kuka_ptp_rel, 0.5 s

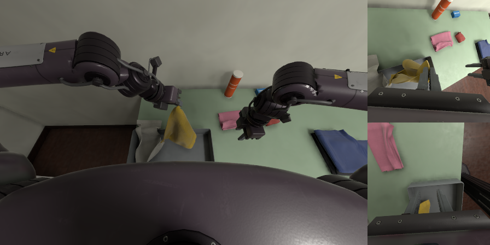R joints 119 66 -124 138 -76 2 69, 324 -241 320, 0 0 -100, -100 -1 0, 36. L joints 107 50 -99 133 -54 -4 -22, 409 20 418, 29 -50 -82, -36 -85 39, 3. Torso joints 894. Base. Head 0 62. Camera 120 -1 806, 47 0 -88, 0 -100 0

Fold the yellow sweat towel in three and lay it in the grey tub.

R: PTP_REL {A1 0.03, A2 0.08, A3 -0.01, A4 -0.08, A5 -0.04, A6 0.03, A7 -0.15}
L: PTP_REL {A1 -0.02, A2 -0.02, A3 -0.01, A4 -0.06, A5 0.01, A6 0.01, A7 -0.04}
L: GRIP(0.0)
